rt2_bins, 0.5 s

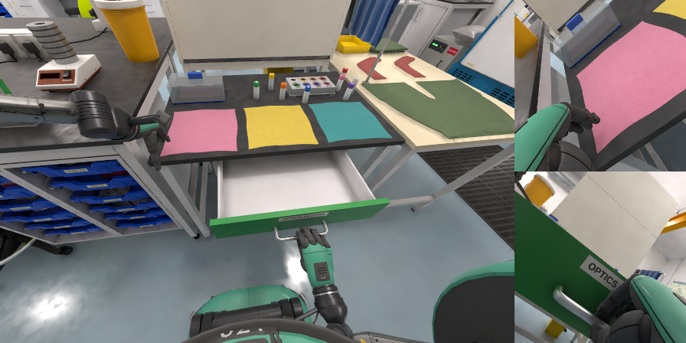R 299 -174 713, 76 -1 -65, 65 -1 76, 4, tips 15 42 123, 17 60 125, 5 62 125, -12 63 121, -28 58 109. L 558 215 873, 0 0 -100, -100 0 0, 96, tips 15 12 123, 21 -106 124, 4 -106 125, -13 -107 122, -28 -104 102. Base. Head -8 42. Camera 156 -12 1249, 61 -10 -78, -14 -99 2

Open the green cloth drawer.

0 118 128 128 128 128 128 255 128 128 128 128 128 128 128 128 128 128 128 128 128 128 128 128 128 128 128 128 128 0 128 128 128 128 128 128 128 128 128 128 128 128 128 128 128 128 128 128 128 128
